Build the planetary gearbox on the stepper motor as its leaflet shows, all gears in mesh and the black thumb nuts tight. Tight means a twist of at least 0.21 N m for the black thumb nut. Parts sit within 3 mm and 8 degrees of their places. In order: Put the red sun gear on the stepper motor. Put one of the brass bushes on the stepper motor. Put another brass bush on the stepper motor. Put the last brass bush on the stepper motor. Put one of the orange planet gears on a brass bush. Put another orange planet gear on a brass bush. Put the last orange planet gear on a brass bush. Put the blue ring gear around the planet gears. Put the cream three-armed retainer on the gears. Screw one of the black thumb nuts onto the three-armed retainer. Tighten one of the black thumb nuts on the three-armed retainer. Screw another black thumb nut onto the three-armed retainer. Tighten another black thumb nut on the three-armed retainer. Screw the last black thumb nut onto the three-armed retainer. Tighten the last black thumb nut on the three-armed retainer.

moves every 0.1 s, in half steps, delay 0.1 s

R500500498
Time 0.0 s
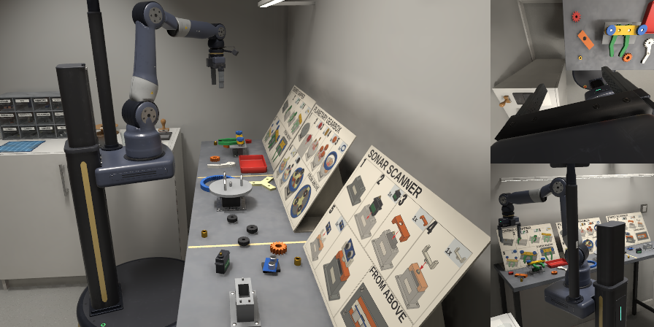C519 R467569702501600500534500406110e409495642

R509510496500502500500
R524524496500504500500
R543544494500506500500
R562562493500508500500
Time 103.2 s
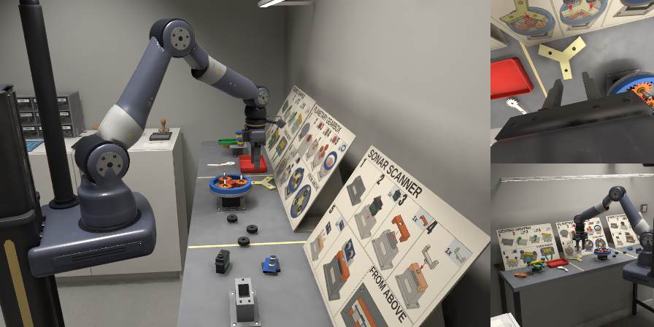C519 R507621568500600499509499400040e453516527

R502552507
R500530498502502499500
R499514496
R499504498
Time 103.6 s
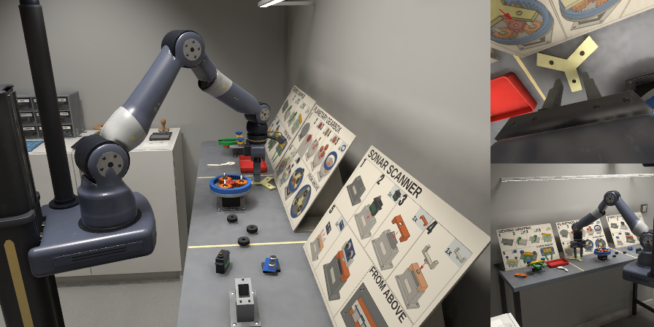C519 R508632570500600500503500400040e456519530

R499502498500500500500
hold
hold
hold
hold
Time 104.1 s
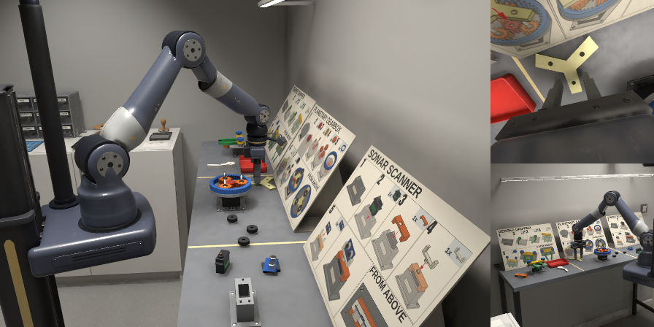C519 R508632570500600500503500400040e456520530

hold
R499498498
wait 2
R499506498
R499514498500502500491
R499514498
R498510500
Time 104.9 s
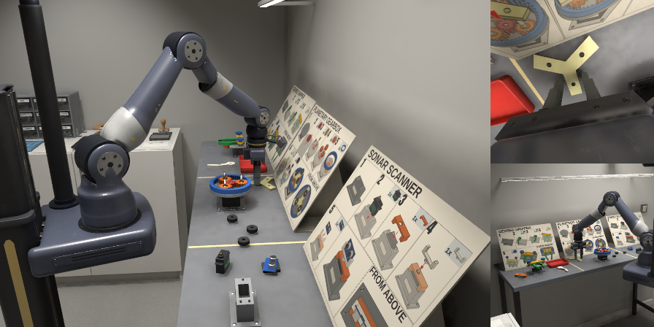C519 R507635570500600500502500400031e457521530

hold
hold
R500498498500500500484
hold
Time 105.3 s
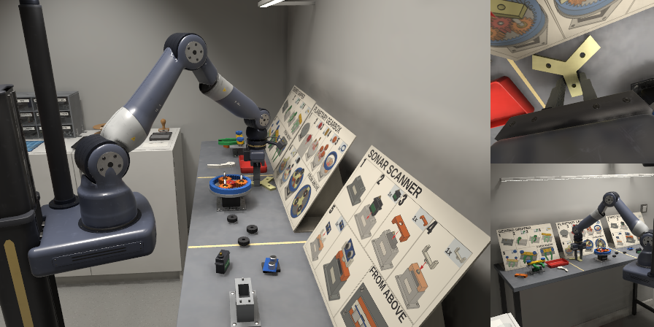C519 R507635570500600500502500400027e457521531

hold
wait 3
R499476498
R499452498500502500500
R496428493500512500500
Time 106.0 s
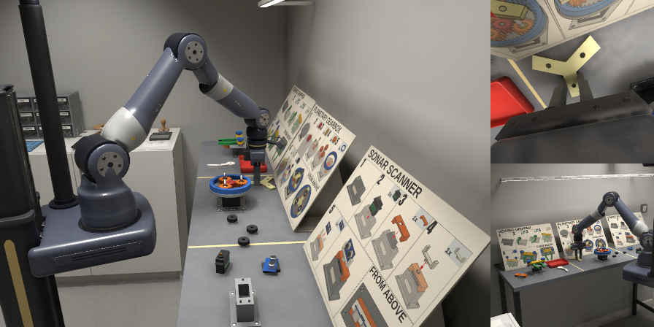C519 R507634570500600500502500400023e457520530

R491418487500522500500
R487422480500530500500
R482434473500536500500
R476446465500538500500
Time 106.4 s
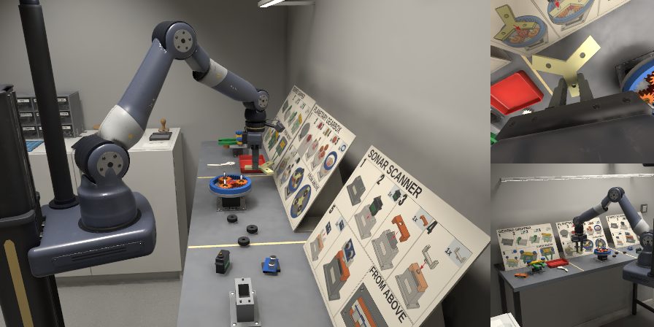C519 R506618568500600500487500401023e450513525

R471454460500538500500
R466464454498538500500
R463472449498538500500
R462480445500536500500
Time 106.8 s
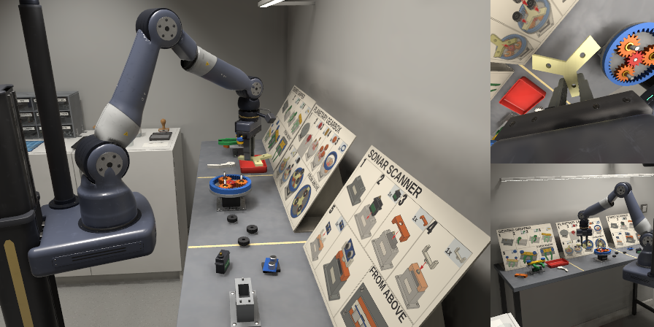C519 R500608560500600500459500409023e442505517

R462486445500536500500
R462490445500536502500
R461494443500538500500
R462500445500536500500
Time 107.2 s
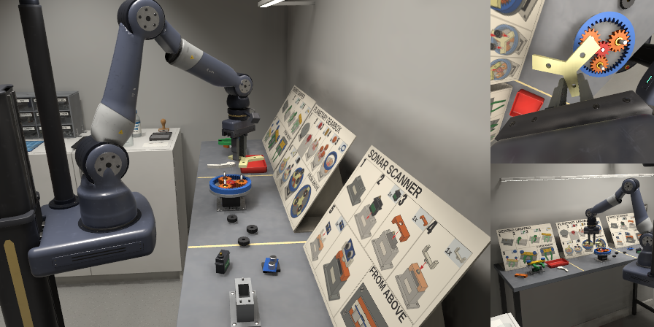C519 R492605548500600500436500423023e433500509

R462506447498534500500
R470516457498526500500
R477522467500518500500
R488518481
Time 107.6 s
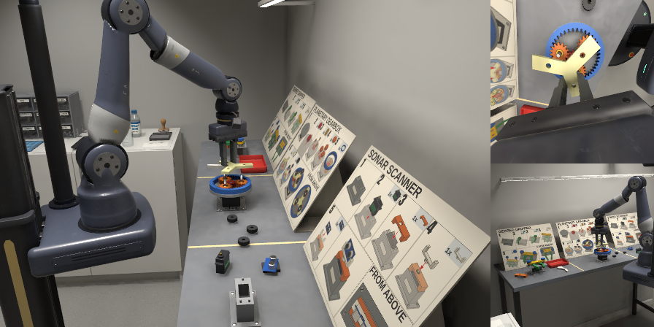C519 R484607536501600500418500443023e426496503

R496510493
R498506500
hold
hold
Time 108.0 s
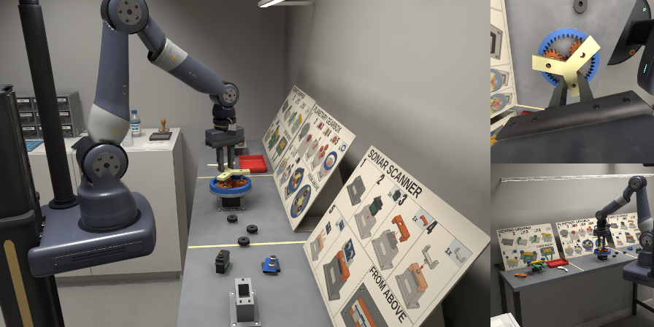C519 R483609535500600500417500445023e426497503

hold
hold
hold
R500500498
hold
R500500500
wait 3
R500500498
R502502499
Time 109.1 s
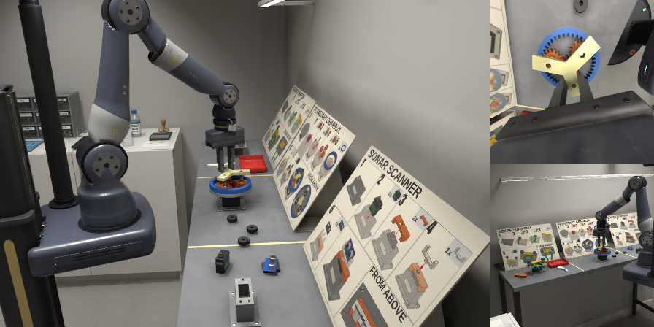C519 R483610535500600500417500444023e427497503

R502506499
R500508498
R499510498
R499510498
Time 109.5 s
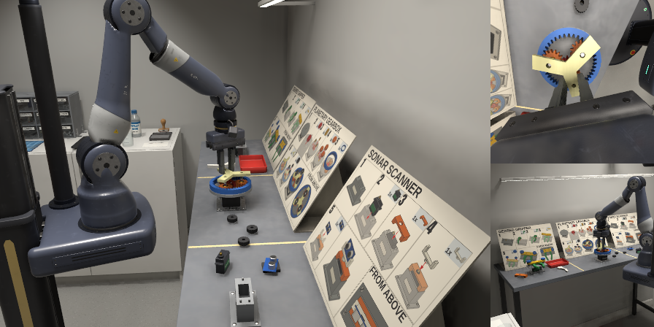C519 R483611535500600500417500445023e428497503

R500512498500500500500
R500510498
R500510498
R500512498
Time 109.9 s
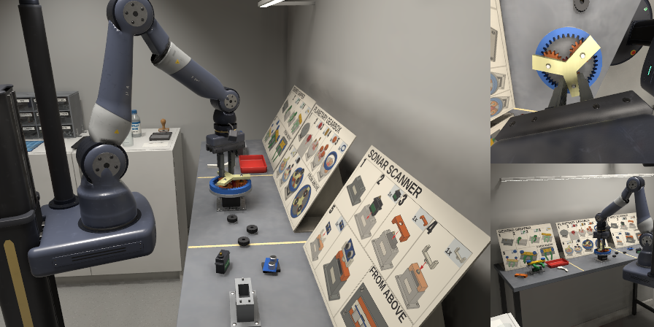C519 R483614535500600500417500445023e429498505

R500512498
R499512498500500500500
hold
R499504498
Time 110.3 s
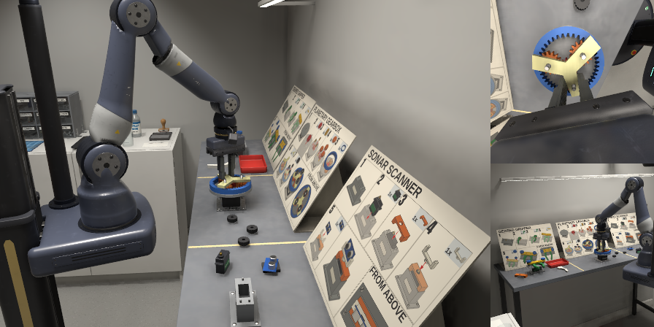C519 R483616535500600500417500445023e431498505

hold
hold
R500500498500500500500
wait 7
R500500498500500500510
R500500498500500500508
hold
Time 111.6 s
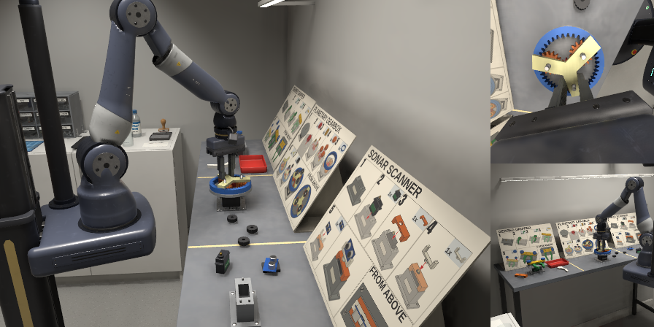C519 R483616535500600501417500445023e431498505

hold
R498496500
R498480500
R500464498498500500514
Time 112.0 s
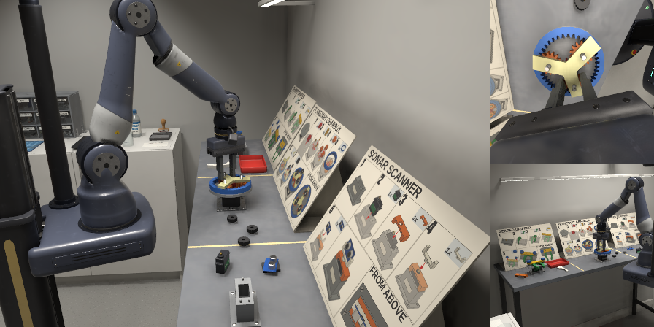C519 R483616535500600500417500445031e431498505

R503458488498496500500
R508460475500490500500
R515472456502480500500
R524484440500470500500
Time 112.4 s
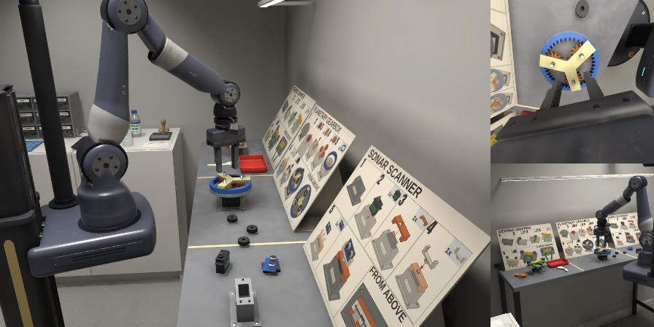C519 R485607531500600500420500440045e425496500

R526494430500464502500
R527498428500462500500
R526502432500462500500
R526504432500462500500
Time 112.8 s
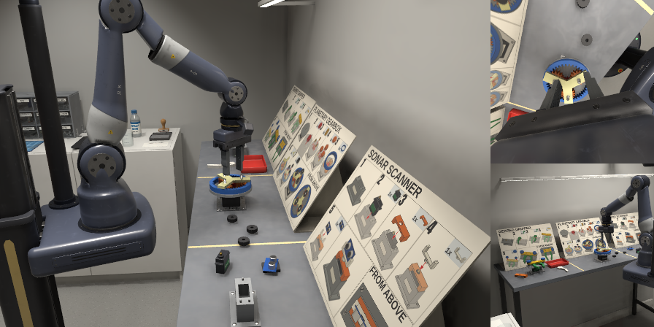C519 R490605518500600500436500423045e426496497

R528508431500462500500
R528514431500462500500
R525520434498462500500
R523526436498462500500
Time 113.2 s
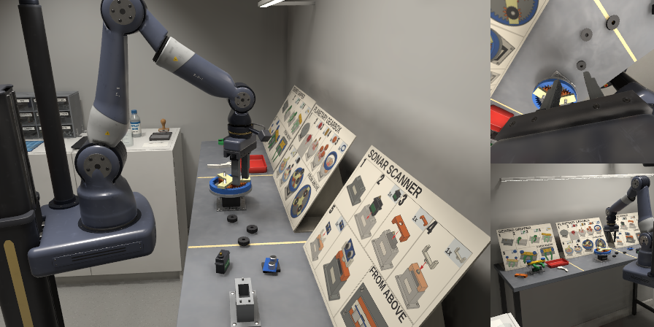C519 R496608502500600501463500407045e432497493

R521534441500464498500
R520544447500464498500
R517556459500462500500
R512562470500464500500
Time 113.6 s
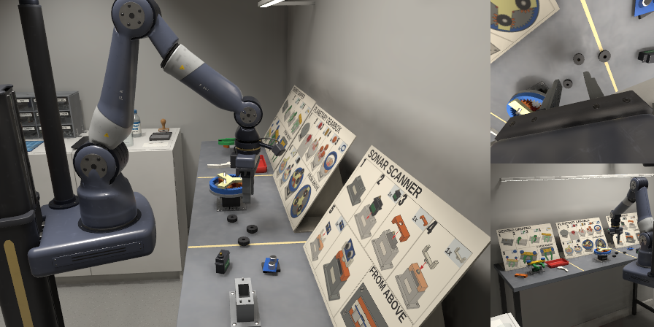C519 R501616490500600500490500400045e441501490

R507560481498472500500
R501552490498482500500
R499534498
R500516500
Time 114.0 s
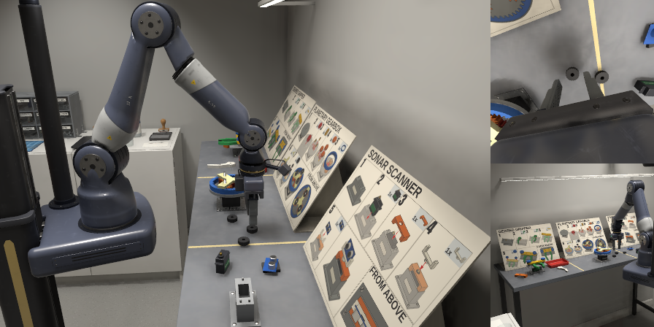C519 R502628486499600500508500400045e448504489

R500506502
hold
R498500500
hold
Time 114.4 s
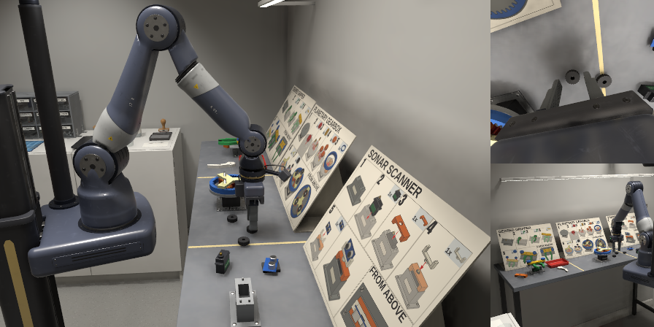C519 R502630486500600500509500400045e450505489

hold
R498510500
R498522500500500498491
R498522500
R499514498
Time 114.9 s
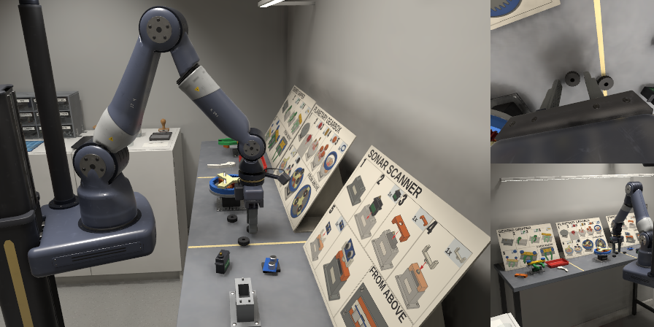C519 R502634486500600500509500400036e453507489

R498506500
R498502500
hold
R500500500500500500484
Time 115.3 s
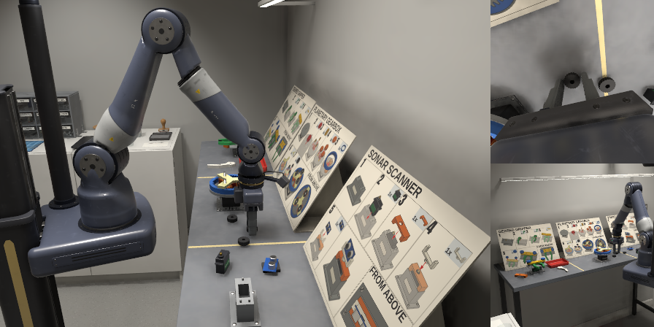C519 R502635486500600500509500400036e453507488

hold
hold
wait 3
R498478500500498500500
R498456500500494500500
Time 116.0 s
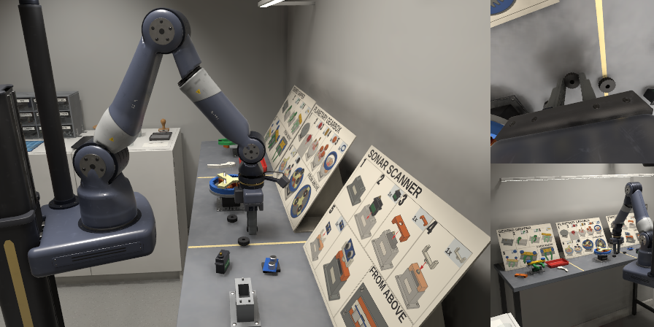C519 R502635486500600500509500400029e453507488

R497442503500482500500
R496442507500470500500
R494448509502464500500
R491454510501464502500
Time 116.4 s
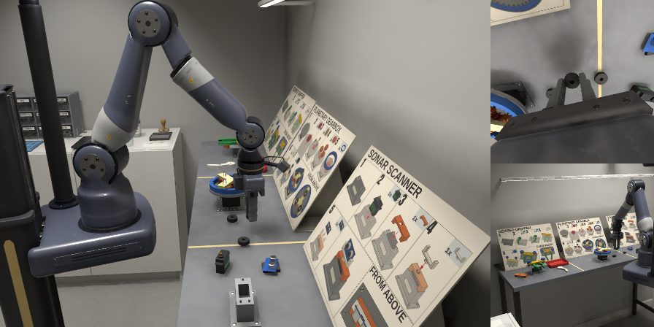C519 R502624487501600500522500402029e445502489

R490456516500464502500
R489458520500464500500
R488464524500464500500
R485466527500464500500
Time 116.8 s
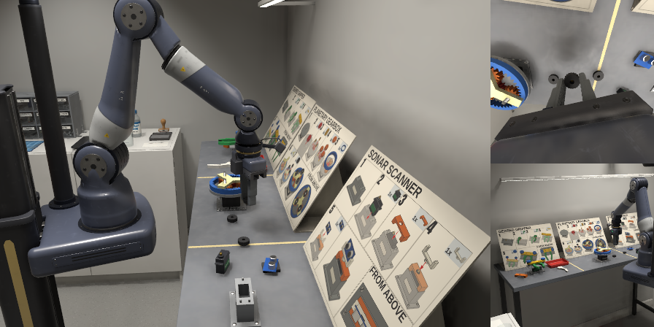C519 R500614491500600500547500412029e437499491

R482470530500464500500
R481474532502464500500
R480480536502464500500
R480482538500464500500
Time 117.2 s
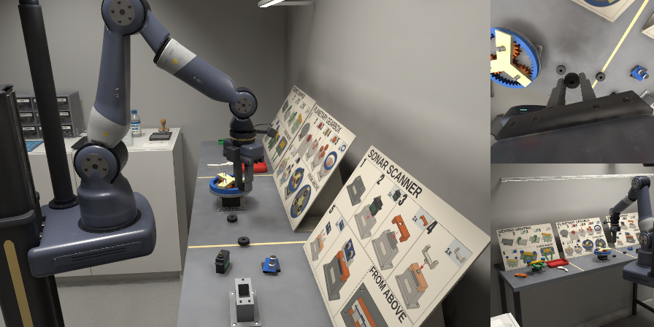C519 R496608497500600500569500428029e430497492

R477486540500464500500
R477490540502464500500
R477494540502464500500
R477496540500464500500
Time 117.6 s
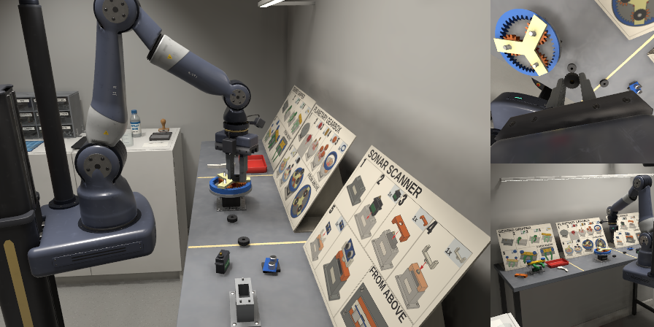C519 R491605507500600500588500452029e424495495

R479498540500464500500
R479500540502464500500
R478502538502464500500
R478506538500466500500
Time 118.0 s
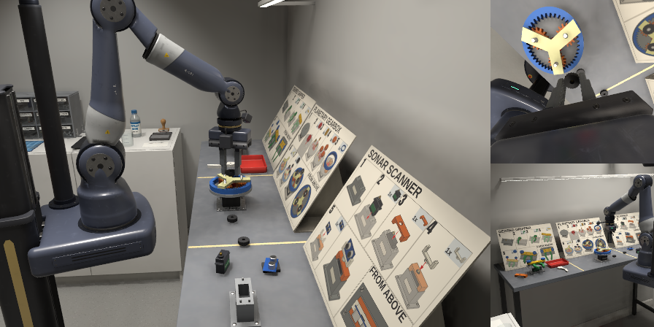C519 R487604515500600500597500475029e422495496

R481516534500474500500
R485522525500484500500
R493518513502492500500
R497510503
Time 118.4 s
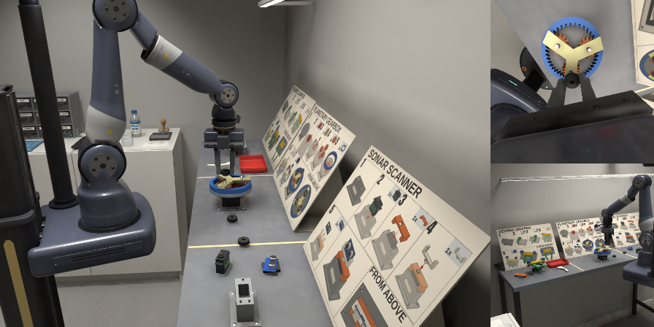C519 R483608522500600500600500494029e422495498

R500506500
hold
hold
hold
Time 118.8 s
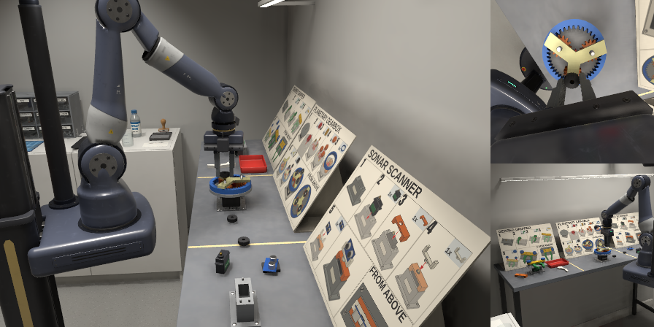C519 R483609523500600500600500495029e424495498

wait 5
R499500498
hold
R499504496
R500508498
R500510498
R500510500
R499510498
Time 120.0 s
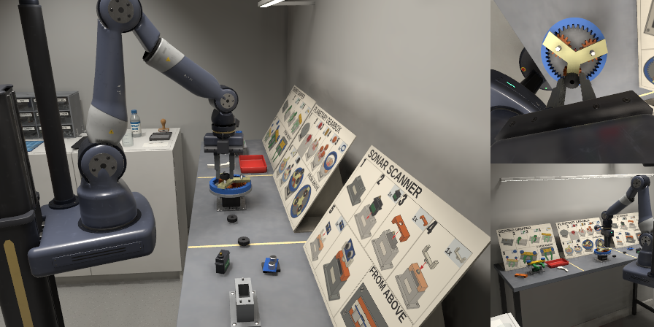C519 R483611522500600500600500495029e425496499

R499508498
hold
hold
R500504500500524500500
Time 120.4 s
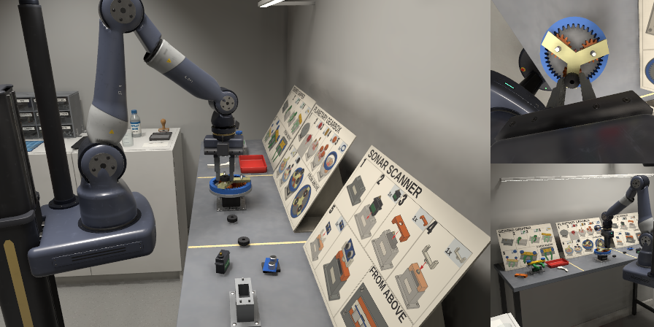C519 R483612522500600500600500495029e425496499

R498504500498550500500
R498504500498576500500
R498504500500596500500
R500504500500606500500
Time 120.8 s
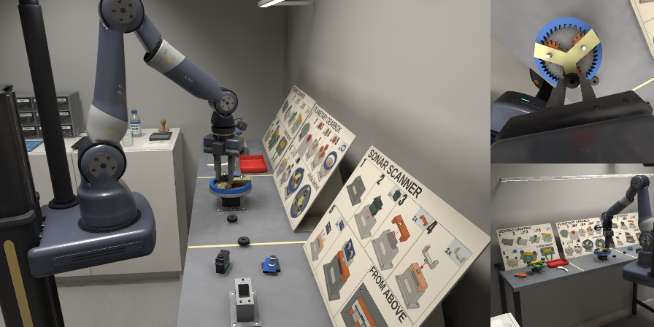C519 R483612522500600500589500454029e425496499

R500504500498606500500
R500504500498606500500
R500504500498606500500
R500504498498606500500
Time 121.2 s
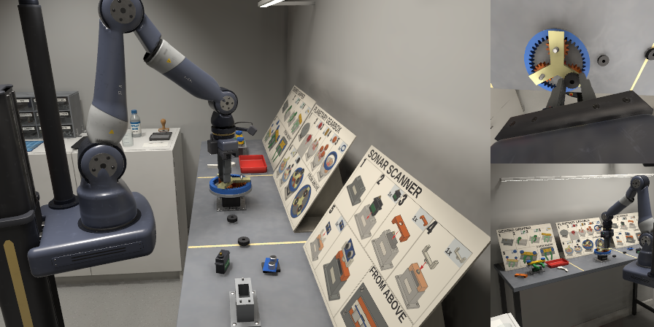C519 R482612523500600500530500405029e425496499

R500504498498604500500
R500504498498608500500
R500504498498606500500
R500504498498606500500
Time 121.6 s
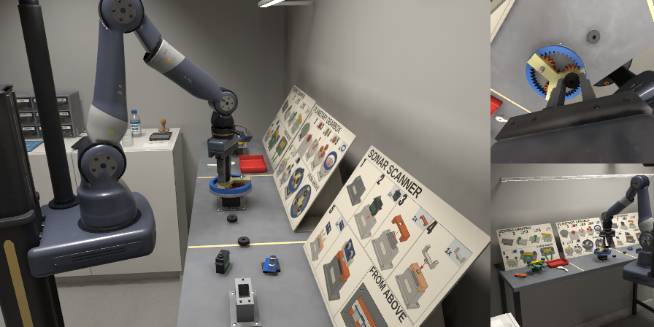C519 R482612523500600501454501411029e425496499

R500504498498606501500
R500504498498606501500
R500504498498608501500
R500504498498608501500
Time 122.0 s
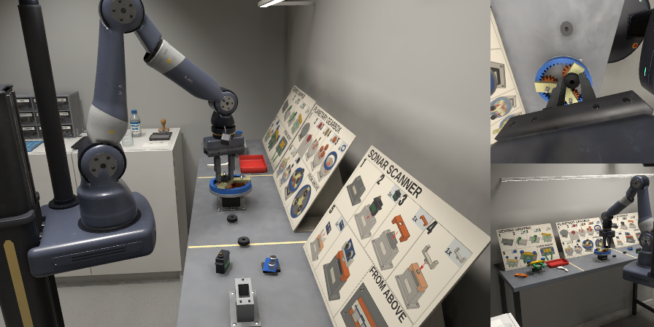C519 R483612523500600501405500470029e425496499

R500504498498606501500
R500504498498608501500
R500504498498602500500
R500504498500586500500
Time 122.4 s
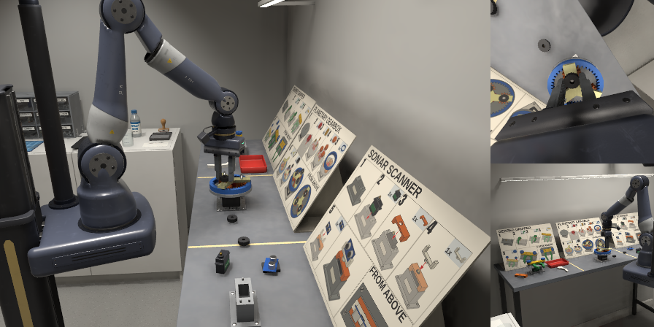C519 R483612523500600500415500553029e426496499

R499504498500566500500
R499504498498536500500
hold
hold
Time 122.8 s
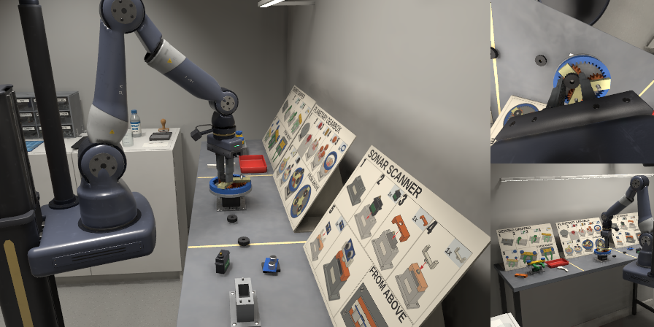C519 R483612523500600500436500576029e426496499

hold
R500500500500500500500
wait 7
R500500500500500500510
R500500500500500500508
hold
hold
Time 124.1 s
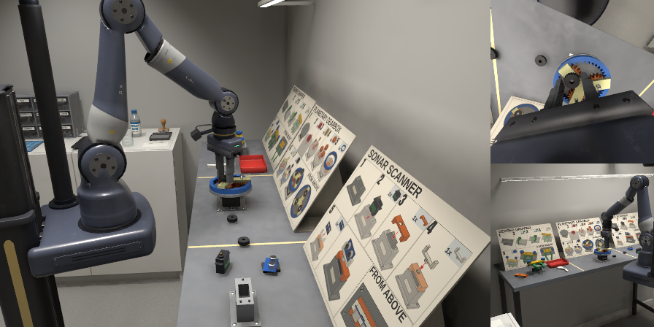C519 R483612523500600500436500577037e426496499

R499500498500494500500
R499502498500474500500
R499502498500448500500
R499502498500422500500
